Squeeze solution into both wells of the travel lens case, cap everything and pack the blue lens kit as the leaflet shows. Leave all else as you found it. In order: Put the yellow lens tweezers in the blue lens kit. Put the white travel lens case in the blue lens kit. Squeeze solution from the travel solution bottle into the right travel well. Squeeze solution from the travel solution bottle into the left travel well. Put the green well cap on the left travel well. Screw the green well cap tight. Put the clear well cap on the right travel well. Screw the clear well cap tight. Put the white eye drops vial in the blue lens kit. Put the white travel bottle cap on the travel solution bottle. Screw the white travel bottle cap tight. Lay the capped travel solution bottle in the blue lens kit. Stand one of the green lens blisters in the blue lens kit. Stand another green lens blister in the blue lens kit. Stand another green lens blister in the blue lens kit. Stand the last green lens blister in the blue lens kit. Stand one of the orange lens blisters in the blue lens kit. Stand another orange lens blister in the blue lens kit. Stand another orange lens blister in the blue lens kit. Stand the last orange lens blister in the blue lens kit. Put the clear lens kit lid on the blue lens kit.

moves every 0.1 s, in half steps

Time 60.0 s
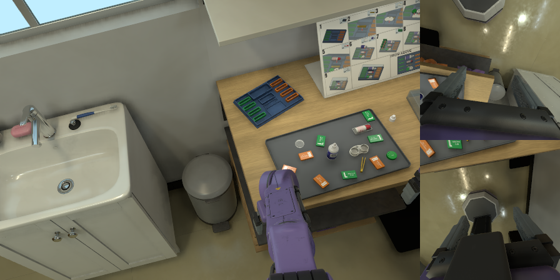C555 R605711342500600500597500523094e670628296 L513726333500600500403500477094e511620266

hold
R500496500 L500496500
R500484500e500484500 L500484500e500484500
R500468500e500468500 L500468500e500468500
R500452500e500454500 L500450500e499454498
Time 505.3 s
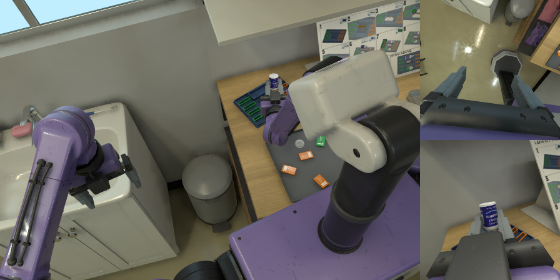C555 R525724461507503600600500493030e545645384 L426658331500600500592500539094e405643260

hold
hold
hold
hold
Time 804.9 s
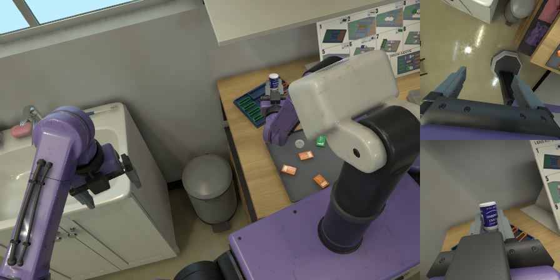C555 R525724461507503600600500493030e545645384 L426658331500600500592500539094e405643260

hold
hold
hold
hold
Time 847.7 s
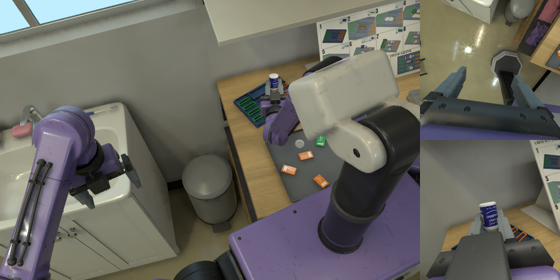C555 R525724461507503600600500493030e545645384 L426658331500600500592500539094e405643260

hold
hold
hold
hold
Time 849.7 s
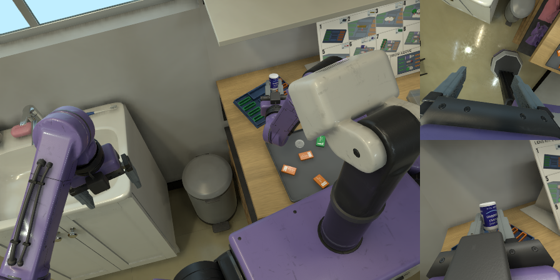C555 R525724461507503600600500493030e545645384 L426658331500600500592500539094e405643260

hold
hold
hold
hold
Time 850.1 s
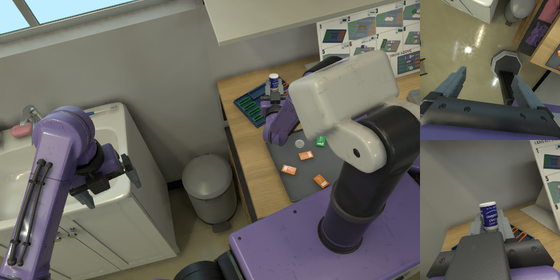C555 R525724461507503600600500493030e545645384 L426658331500600500592500539094e405643260

hold
hold
hold
hold
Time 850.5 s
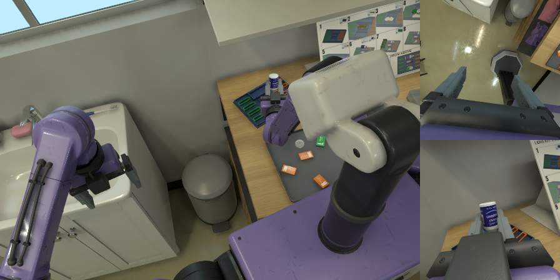C555 R525724461507503600600500493030e545645384 L426658331500600500592500539094e405643260

hold
hold
hold
hold
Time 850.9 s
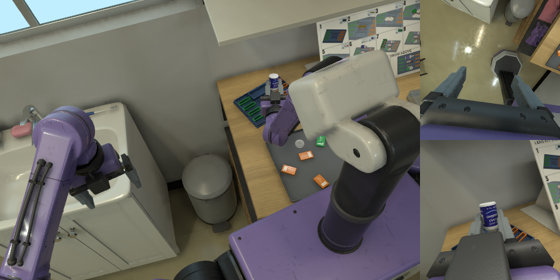C555 R525724461507503600600500493030e545645384 L426658331500600500592500539094e405643260

hold
hold
hold
hold
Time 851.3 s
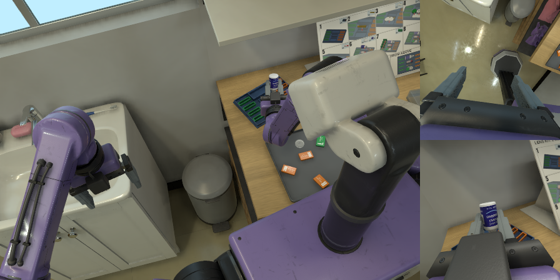C555 R525724461507503600600500493030e545645384 L426658331500600500592500539094e405643260

hold
hold
hold
hold
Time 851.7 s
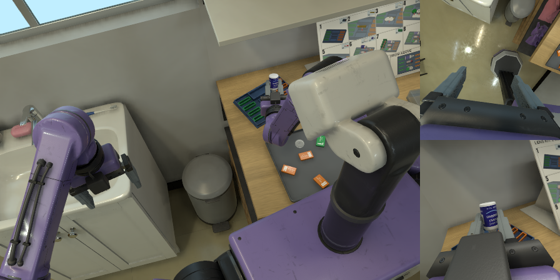C555 R525724461507503600600500493030e545645384 L426658331500600500592500539094e405643260

hold
hold
hold
hold
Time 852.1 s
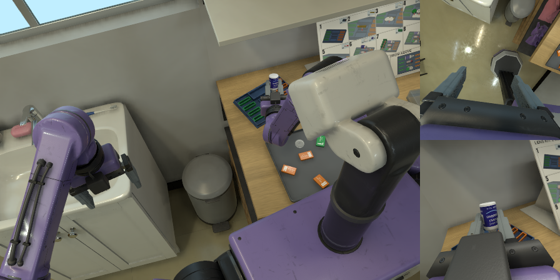C555 R525724461507503600600500493030e545645384 L426658331500600500592500539094e405643260

hold
hold
hold
hold
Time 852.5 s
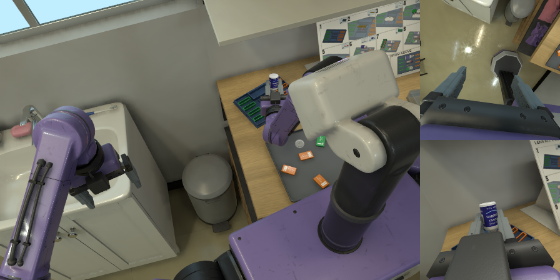C555 R525724461507503600600500493030e545645384 L426658331500600500592500539094e405643260

hold
hold
hold
hold
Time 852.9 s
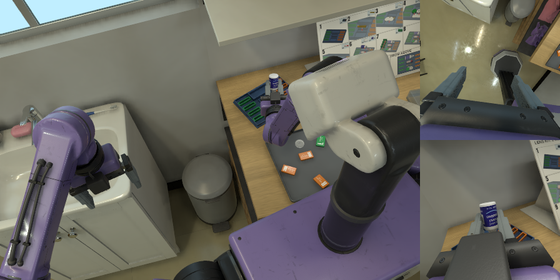C555 R525724461507503600600500493030e545645384 L426658331500600500592500539094e405643260

hold
hold
hold
hold
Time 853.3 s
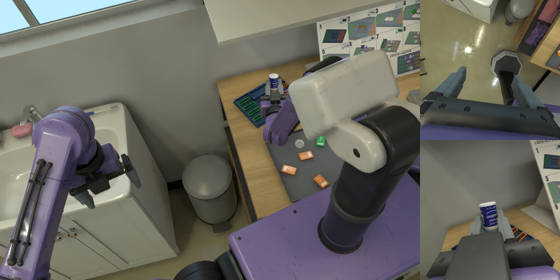C555 R525724461507503600600500493030e545645384 L426658331500600500592500539094e405643260

hold
hold
hold
hold
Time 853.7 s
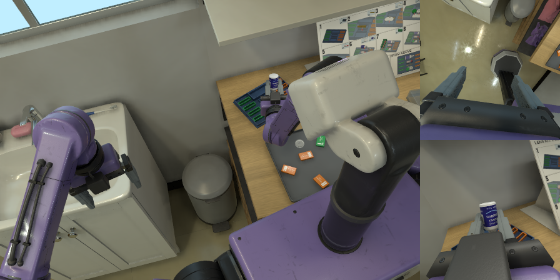C555 R525724461507503600600500493030e545645384 L426658331500600500592500539094e405643260

hold
hold
hold
hold
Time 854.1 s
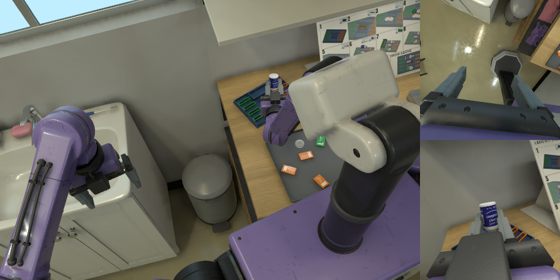C555 R525724461507503600600500493030e545645384 L426658331500600500592500539094e405643260

hold
hold
hold
hold
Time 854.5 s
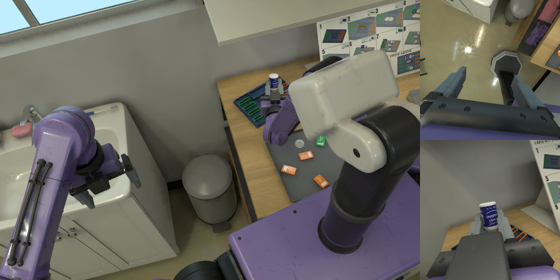C555 R525724461507503600600500493030e545645384 L426658331500600500592500539094e405643260

hold
hold
hold
hold
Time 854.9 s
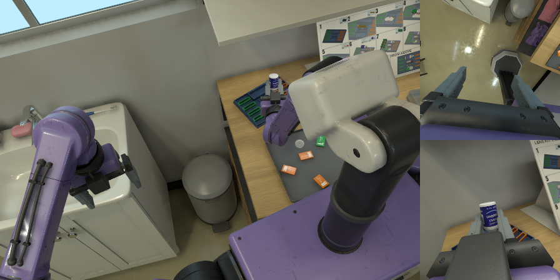C555 R525724461507503600600500493030e545645384 L426658331500600500592500539094e405643260

hold
hold
hold
hold
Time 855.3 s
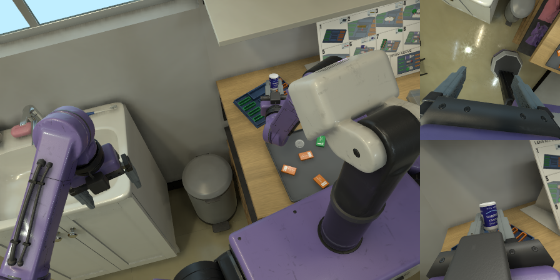C555 R525724461507503600600500493030e545645384 L426658331500600500592500539094e405643260

hold
hold
hold
hold
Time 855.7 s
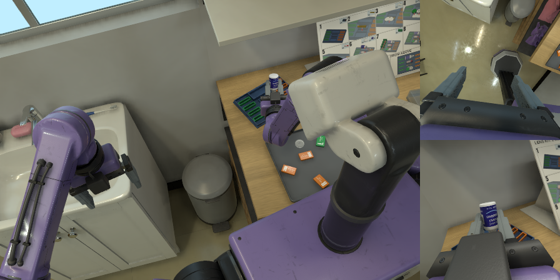C555 R525724461507503600600500493030e545645384 L426658331500600500592500539094e405643260

hold
hold
hold
hold
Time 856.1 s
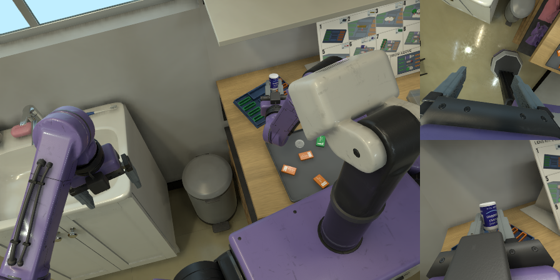C555 R525724461507503600600500493030e545645384 L426658331500600500592500539094e405643260

hold
hold
hold
hold
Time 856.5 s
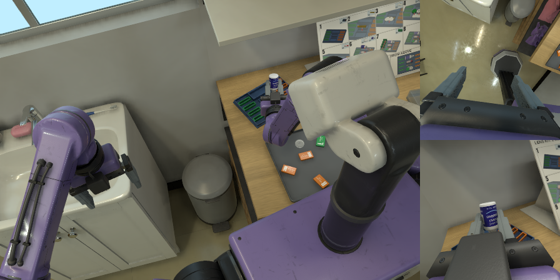C555 R525724461507503600600500493030e545645384 L426658331500600500592500539094e405643260

hold
hold
hold
hold
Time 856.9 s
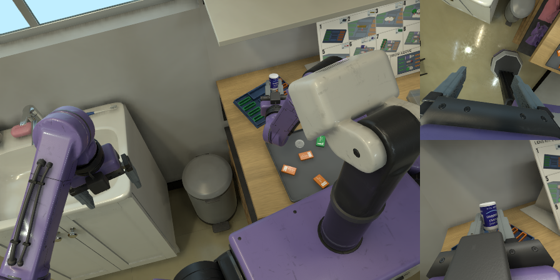C555 R525724461507503600600500493030e545645384 L426658331500600500592500539094e405643260

hold
hold
hold
hold
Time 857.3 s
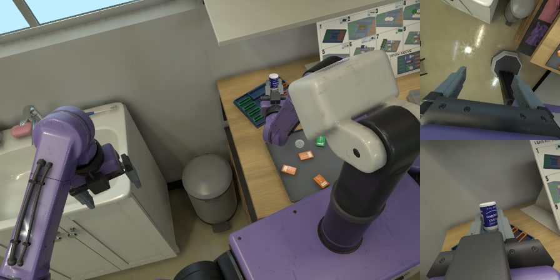C555 R525724461507503600600500493030e545645384 L426658331500600500592500539094e405643260

hold
hold
hold
hold
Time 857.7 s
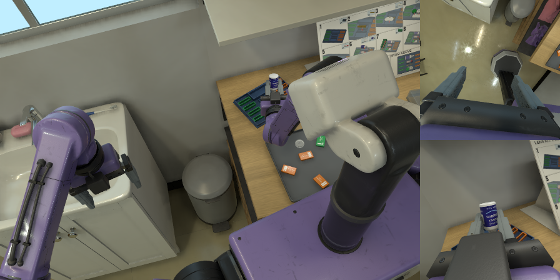C555 R525724461507503600600500493030e545645384 L426658331500600500592500539094e405643260

hold
hold
hold
hold
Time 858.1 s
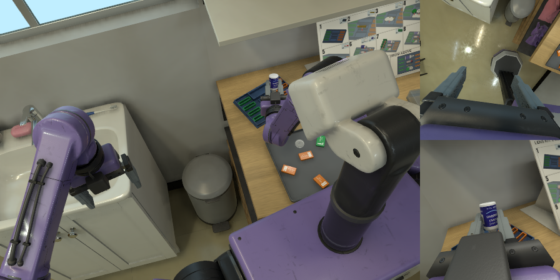C555 R525724461507503600600500493030e545645384 L426658331500600500592500539094e405643260

hold
hold
hold
hold
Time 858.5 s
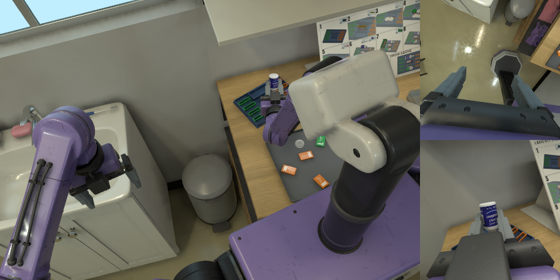C555 R525724461507503600600500493030e545645384 L426658331500600500592500539094e405643260

hold
hold
hold
hold
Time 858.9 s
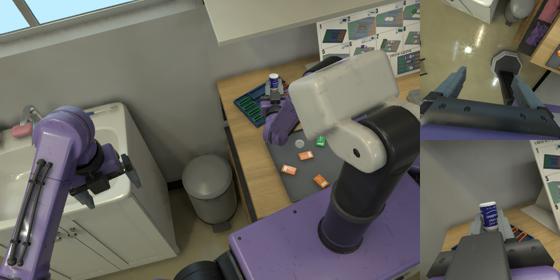C555 R525724461507503600600500493030e545645384 L426658331500600500592500539094e405643260

hold
hold
hold
hold
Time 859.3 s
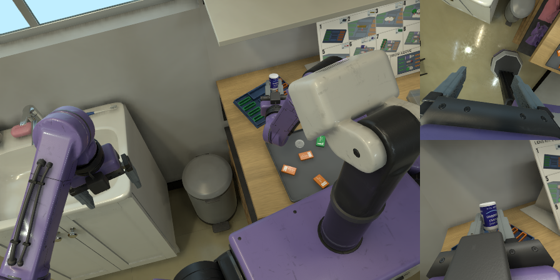C555 R525724461507503600600500493030e545645384 L426658331500600500592500539094e405643260

hold
hold
hold
hold
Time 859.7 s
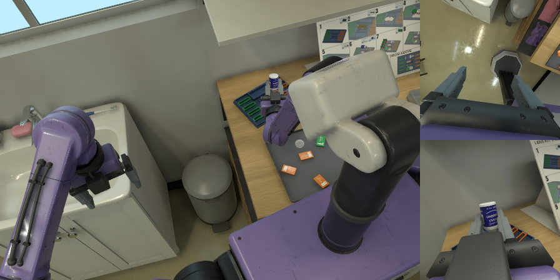C555 R525724461507503600600500493030e545645384 L426658331500600500592500539094e405643260

hold
hold
hold
hold
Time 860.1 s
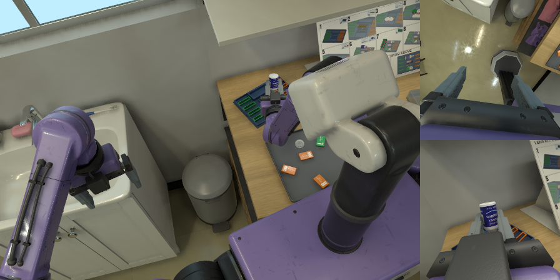C555 R525724461507503600600500493030e545645384 L426658331500600500592500539094e405643260

hold
hold
hold
hold
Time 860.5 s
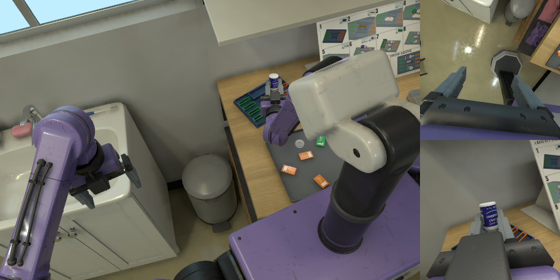C555 R525724461507503600600500493030e545645384 L426658331500600500592500539094e405643260

hold
hold
hold
hold
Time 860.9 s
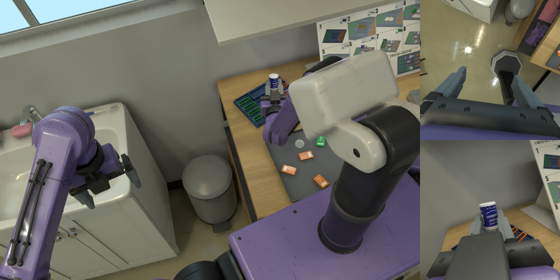C555 R525724461507503600600500493030e545645384 L426658331500600500592500539094e405643260

hold
hold
hold
hold
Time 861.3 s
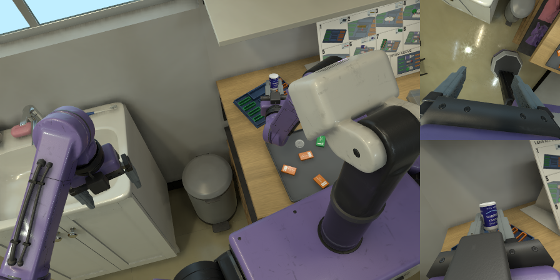C555 R525724461507503600600500493030e545645384 L426658331500600500592500539094e405643260

hold
hold
hold
hold
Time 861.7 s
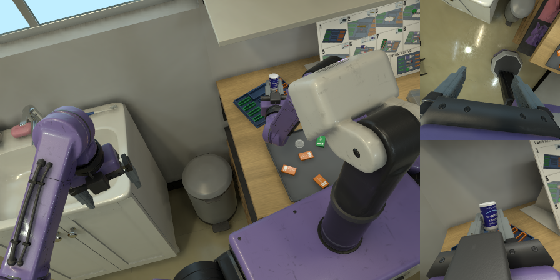C555 R525724461507503600600500493030e545645384 L426658331500600500592500539094e405643260

hold
hold
hold
hold
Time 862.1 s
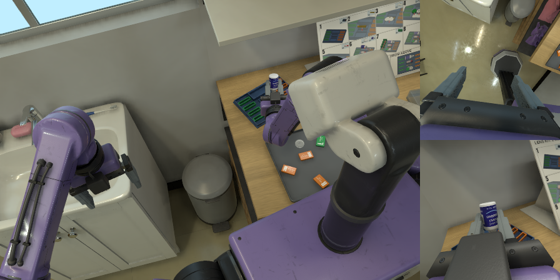C555 R525724461507503600600500493030e545645384 L426658331500600500592500539094e405643260

hold
hold
hold
hold
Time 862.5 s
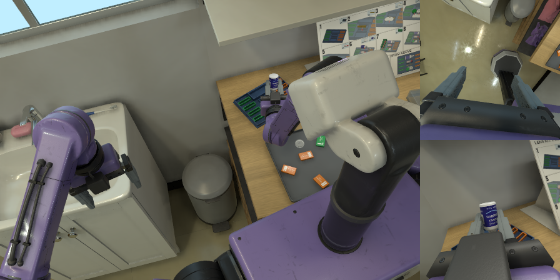C555 R525724461507503600600500493030e545645384 L426658331500600500592500539094e405643260

hold
hold
hold
hold
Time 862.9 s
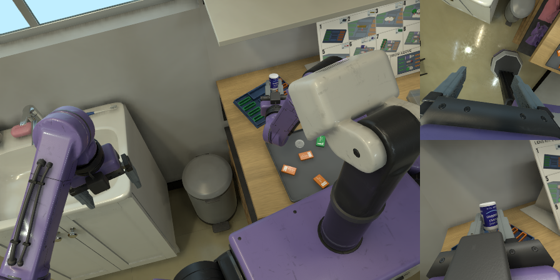C555 R525724461507503600600500493030e545645384 L426658331500600500592500539094e405643260

hold
hold
hold
hold
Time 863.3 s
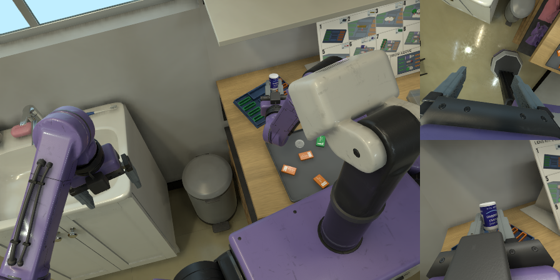C555 R525724461507503600600500493030e545645384 L426658331500600500592500539094e405643260

hold
hold
hold
hold
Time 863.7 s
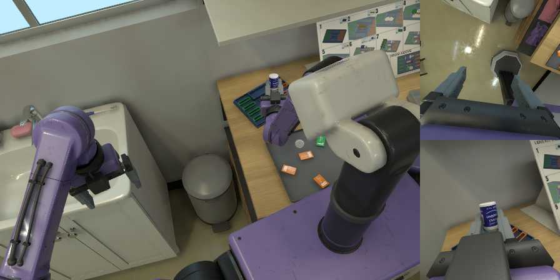C555 R525724461507503600600500493030e545645384 L426658331500600500592500539094e405643260

hold
hold
hold
hold
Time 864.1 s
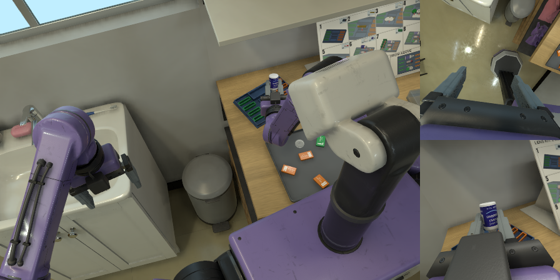C555 R525724461507503600600500493030e545645384 L426658331500600500592500539094e405643260

hold
hold
hold
hold
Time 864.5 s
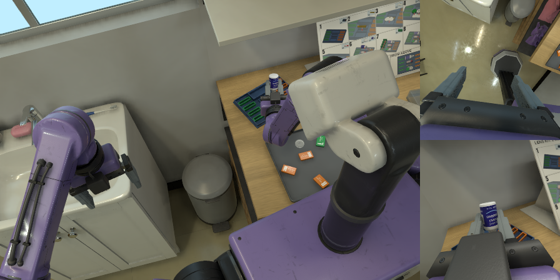C555 R525724461507503600600500493030e545645384 L426658331500600500592500539094e405643260

hold
hold
hold
hold
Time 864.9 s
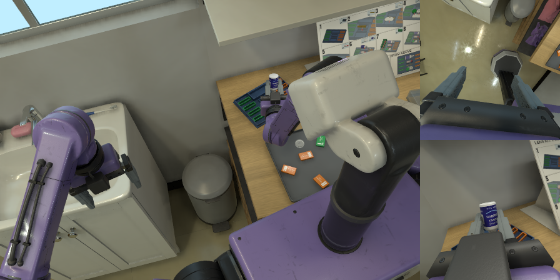C555 R525724461507503600600500493030e545645384 L426658331500600500592500539094e405643260

hold
hold
hold
hold
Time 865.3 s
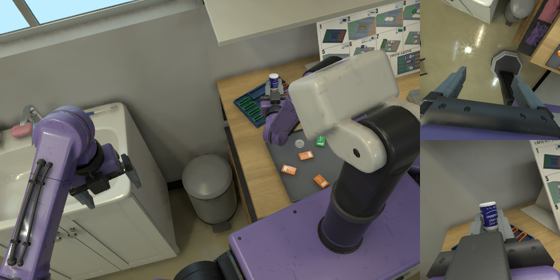C555 R525724461507503600600500493030e545645384 L426658331500600500592500539094e405643260

hold
hold
hold
hold
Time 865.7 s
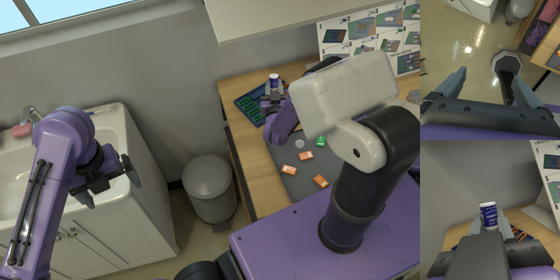C555 R525724461507503600600500493030e545645384 L426658331500600500592500539094e405643260

hold
hold
hold
hold
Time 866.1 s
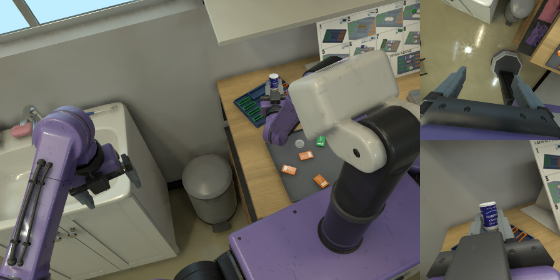C555 R525724461507503600600500493030e545645384 L426658331500600500592500539094e405643260

hold
hold
hold
hold
